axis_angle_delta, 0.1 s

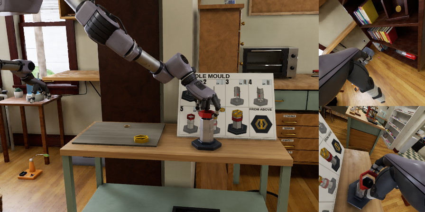R 263 -779 141, 20 -4 -98, -19 -98 0, 52, tips 16 10 124, 23 78 126, 5 77 125, -12 43 56, -28 40 51. L 299 223 95, 0 0 -100, -100 0 0, 96, tips 15 12 123, 26 -105 124, 5 -106 125, -16 -106 122, -40 -102 103. Base. Camera -806 -1152 443, 85 47 -24, 48 -88 -2

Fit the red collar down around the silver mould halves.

right position: -0.1 0.0 -0.2; rotation: -0.88 0.47 0.00 0.5; gripper: 3.7; thumb: 0.0 1.2 -0.1; index: -0.1 -0.6 -0.1; middle: 0.0 -0.7 -0.1; ring: 0.0 0.0 0.0; little: 0.0 0.0 0.0
base: 0.0 0.0 0.0
